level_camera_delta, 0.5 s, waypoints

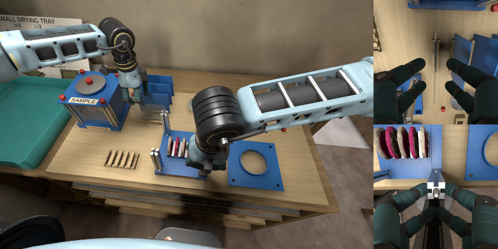R 48 412 182, 2 99 13, 99 0 -12, 16, tips 19 -15 131, 19 17 131, -19 6 127, -19 -6 127. L -168 429 428, 1 100 6, 10 -6 99, 27, tips 19 22 131, 19 -22 131, -19 -22 131, -19 22 131. Base. Head 7 54. Camera 1457, 0 81 59, 100 0 0

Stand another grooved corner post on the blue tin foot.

R500525501501500498485t500508497i500486495m500497499r500503499 L500500500500500500501t500500500i500500500m500500500r500500500 B500500500
